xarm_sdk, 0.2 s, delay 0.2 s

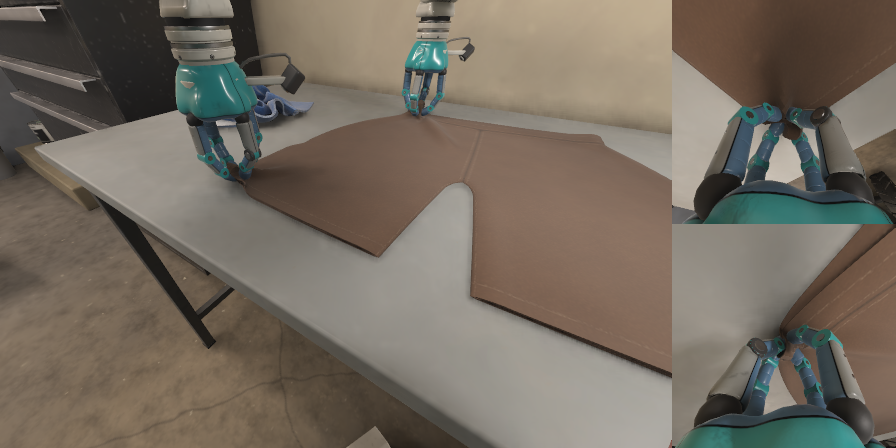R 587 -490 815, -3 2 -100, -48 88 3, 3, tips 0 -2 123, 14 0 122, 0 14 121, -8 0 124. L 489 -71 816, 0 0 -100, -89 -46 0, 4, tips 0 11 122, 11 0 121, 0 -6 123, -10 0 123. Base. Head -29 40. Camera 151 -40 978, 67 -37 -64, -48 -88 0
right.set_servo_cartesian([586.7, -489.7, 815.2, 178.3, -0.8, -151.3])
right.set_gripper_position(20)
right.move_thumb(0.0, -2.3, 122.5)
right.move_index(13.6, 0.0, 121.6)
right.move_middle(0.0, 14.0, 121.4)
right.move_ring(-8.2, 0.0, 124.2)
left.set_servo_cartesian([489.0, -71.2, 815.5, 179.9, -0.2, -62.4])
left.set_gripper_position(24)
left.move_thumb(0.0, 10.7, 122.1)
left.move_index(11.0, 0.0, 121.5)
left.move_middle(0.0, -6.2, 122.8)
left.move_ring(-9.8, 0.0, 122.8)
base.move(0.0, 0.0, 0.0)
head.move(-28.7, 40.0)

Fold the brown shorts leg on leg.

right.set_servo_cartesian([586.5, -490.3, 820.5, 179.4, 0.1, -151.3])
right.set_gripper_position(0)
right.move_thumb(0.0, 21.8, 102.9)
right.move_index(-17.6, 0.0, 97.6)
right.move_middle(0.0, -16.6, 98.9)
right.move_ring(27.7, 0.0, 91.8)
left.set_servo_cartesian([488.4, -71.7, 824.5, 178.8, 0.0, -62.4])
left.set_gripper_position(0)
left.move_thumb(0.0, -12.4, 105.5)
left.move_index(-18.4, 0.0, 97.3)
left.move_middle(0.0, 26.1, 93.3)
left.move_ring(25.2, 0.0, 93.6)
base.move(-0.1, 0.0, 0.0)
head.move(-28.6, 40.0)
